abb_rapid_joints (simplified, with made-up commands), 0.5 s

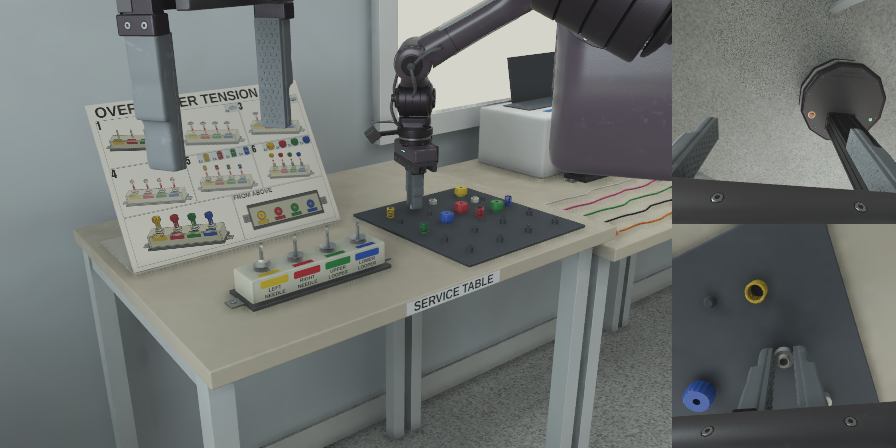R joints 92 64 -124 74 -59 9 60, 471 -491 879, 0 0 -100, 67 -74 0, 16. L joints 28 137 -11 131 -77 46 120, 286 392 1221, 0 0 -100, 0 -100 0, 110. Torso joints 809. Base. Camera 37 742 1308, 42 -84 -34, -90 -43 -3
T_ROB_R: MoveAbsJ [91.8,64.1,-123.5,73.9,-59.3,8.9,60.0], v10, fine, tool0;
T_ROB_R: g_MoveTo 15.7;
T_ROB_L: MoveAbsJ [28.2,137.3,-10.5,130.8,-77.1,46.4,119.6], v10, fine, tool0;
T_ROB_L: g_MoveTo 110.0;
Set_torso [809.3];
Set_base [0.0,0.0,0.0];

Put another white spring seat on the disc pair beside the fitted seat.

T_ROB_R: MoveAbsJ [98.9,62.3,-121.8,85.5,-66.5,5.8,71.1], v200, fine, tool0;
T_ROB_R: g_MoveTo 0.0;
T_ROB_L: MoveAbsJ [28.1,137.5,-10.3,130.6,-77.1,46.5,119.5], v10, fine, tool0;
Set_torso [808.0];
Set_base [0.1,0.0,0.0];
